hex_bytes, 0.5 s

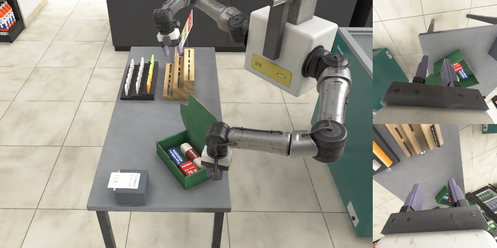R -59 798 1469, 25 97 -6, 94 -26 -20, 55. L 105 921 821, 1 100 0, -95 0 30, 30. Base. Camera 1108, 0 65 76, 100 0 0

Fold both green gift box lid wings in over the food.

8008008008008008006A6800800800800800800AE37F97EC7D9
